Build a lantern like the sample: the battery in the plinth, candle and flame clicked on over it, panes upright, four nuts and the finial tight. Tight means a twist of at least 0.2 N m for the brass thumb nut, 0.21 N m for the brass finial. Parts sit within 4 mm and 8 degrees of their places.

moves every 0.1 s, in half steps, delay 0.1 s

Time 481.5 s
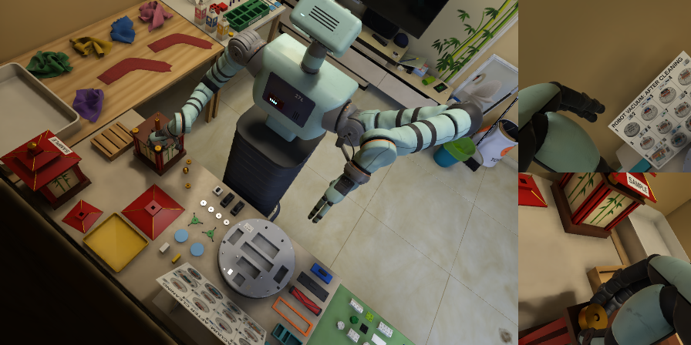C558 R455782430500600500400500501021t512521605i520556605m505554605e501748501 L580671330500600499561501579080t513510603i518411604m503410605e663623377

R500498500500420500500t501495500i500506500m500507500
R499498503499406498500t501494500m500508500e411400588
R500496504499402498500t501496500m500506500
R502496503499402498500t500499500m500502500
R503498501498402497500
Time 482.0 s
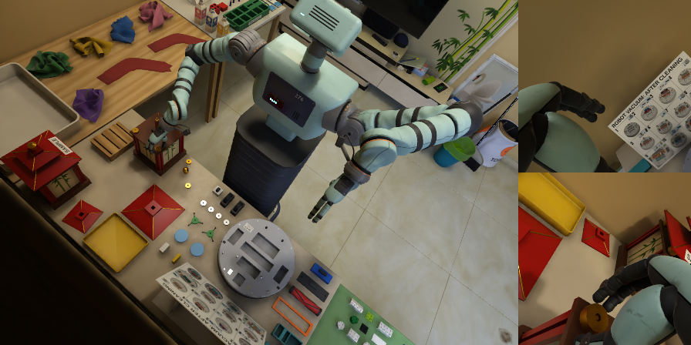C558 R455783430499600501434500425033t513516605i520562605m505562605e480723519 L580671330500600499561501579080t513510603i518411604m503410605e663623377

R502496499498402497500
R500496500499406498500
R495496503499416498500
R490496504499428498500e460446459
R492496503500430500500e490506478
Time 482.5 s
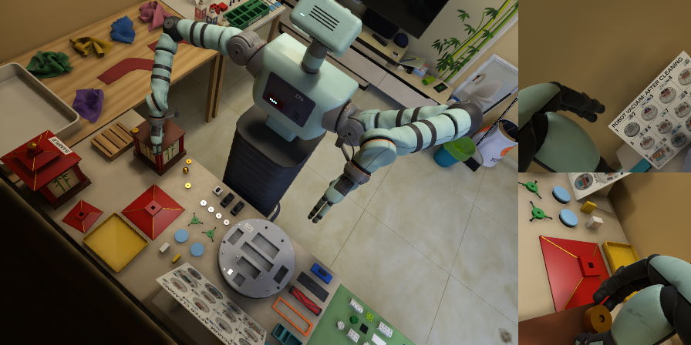C558 R455783431499600501512501401033t513516605i520562605m505562605e462698512 L580671330500600499561501579080t513510603i518411604m503410605e663623377

R500496500499418498500e501542476
R504496500498406497500
R504496500499402498500
R502496499500402500500
R502496499503402501500
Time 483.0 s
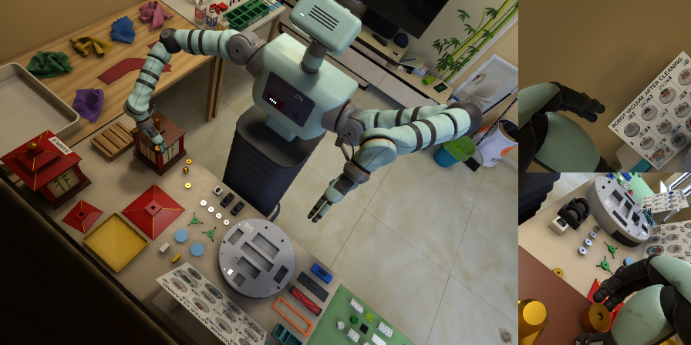C558 R455782431500600499578500437033t513516605i520562605m505562605e461706504 L580671330500600499561501579080t513510603i518411604m503410605e663623377

R502496499503412501500
R500498500503448501500
R501498502503482501500
hold
hold
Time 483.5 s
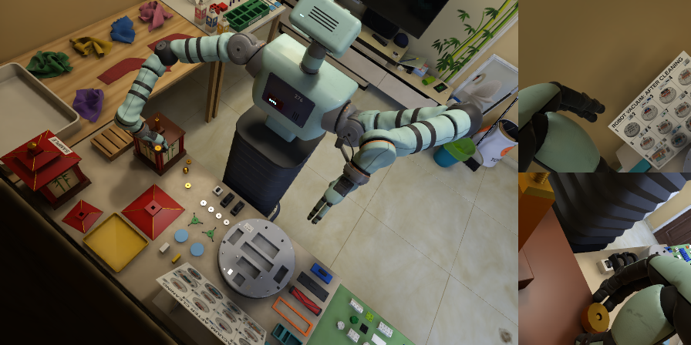C558 R455782430500600500599500484033t513516605i520562605m505562605e459709491 L580671330500600499561501579080t513510603i518411604m503410605e663623377

hold
Rt500502500
R503498498t500506500i500496500m500495500
hold
Rt500505500i500496500m500495500
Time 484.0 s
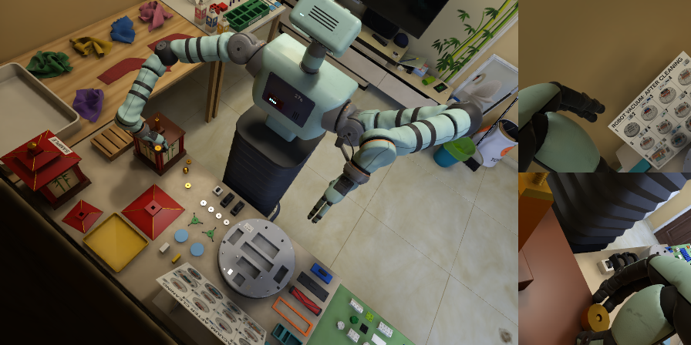C558 R455782430500600500599500484025t513521605i520559605m505558605e459709491 L580671330500600499561501579080t513510603i518411604m503410605e663623377

R503496501t500505500i500496500m500495500
Rt500500499i500496500m500495500
R503496501498508501500t500499499i500496500m500495500
R503498501500542500500i500496500m501500500
R501498502500580500500t500502500i500501500m500499500e507486560
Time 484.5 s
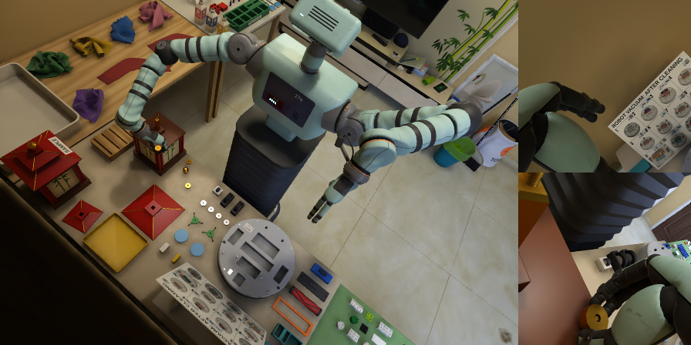C558 R455782430500600500595500470021t513520604i520554605m505553606e459709494 L580671330500600499561501579080t513510603i518411604m503410605e663623377

R499498503500596500500t501508499i500499500m500497499
R499498503498600501500t501513498i499496499m499494498
R499498503498600501500t501514496i499494498m499493497
R500498504500598500500i499494498
R502498503500588500500t503513497i499492498m500492498
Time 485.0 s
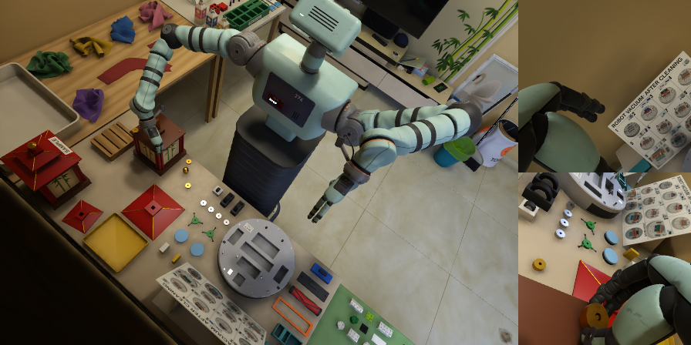C558 R455783430500600502532502405017t511524604i520555605m505553605e462701511 L580671330500600499561501579080t513510603i518411604m503410605e663623377

R506498501498576501500m500492497e510488527
R508498497497572499500e541550542
R506498498497584499500e570596550
R502498503498598501500
R500498504499602503500t506514496i499494498m500494498
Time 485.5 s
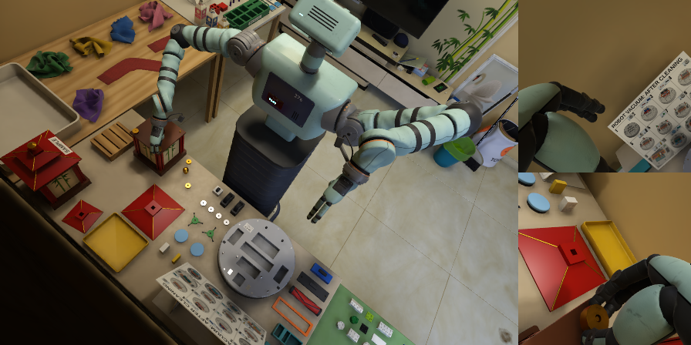C558 R455783430501600501464501407017t510523604i520553605m505552605e469709519 L579671330500600499561501579080t513510603i518411604m503410605e663623377

R501496502500602504500
R500498500502602503500
R500498500501602502500
R500496500501602502500
R500498500501588502500
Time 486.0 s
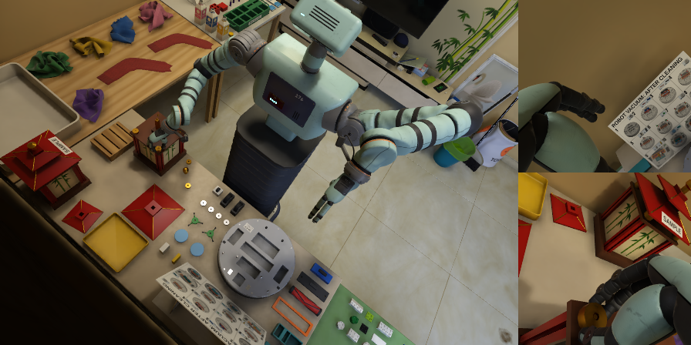C558 R455782431501600499401501486017t513523604i520554605m505551605e498745506 L580671330500600499561501579080t513510603i518411604m503410605e663623377

R502498499502550503500
hold
hold
R499496498500498500500t503513497m500496498
R499496498500494500500t501506499i499497499m500498499
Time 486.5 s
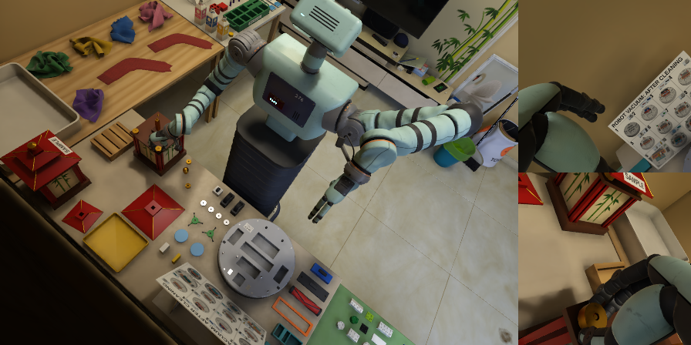C558 R455782431500600500400500507017t512523604i520553605m505551605e505750498 L580671330500600499561501579080t513510603i518411604m503410605e663623377

R499496498500492500500t500499500i500501500m500501500
R499496498500486500500
R499496498500454500500t500499500i500502500m500502500
R500498500500420500500t500499500i500502500m500502500e418428588
R501498502500406500500t500497500i500504500m500504500
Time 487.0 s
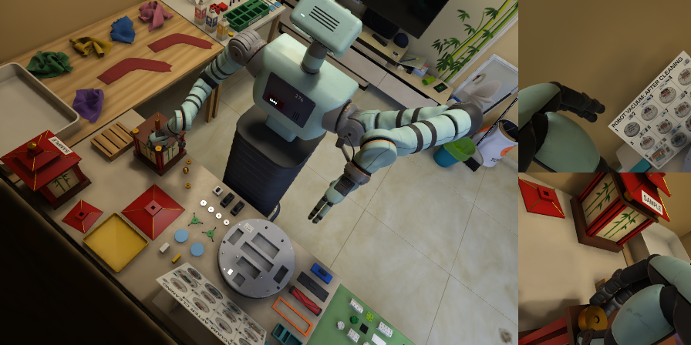C558 R455782430499600501404499471022t512520605i520556605m505554605e495741510 L580671330500600499561501579080t513510603i518411604m503410605e663623377

R500498504499402498500t500494500i500506500m500509500
R500498504499402498500t500494500
R501498502499402498500t500498500m500505500
R502498499500402496500t500501500
R502498499500406496500
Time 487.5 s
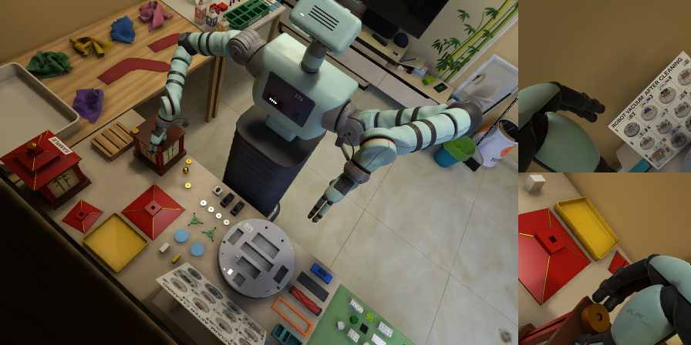C558 R456783430500600501467501406034t513516605i520562605m505562605e471712519 L580671330500600499561501579080t513510603i518411604m503410605e663623377

R497496502499418498500
R490496504500428500500
R492496503500428500500
R498496501499418498500
R504496500498406497500
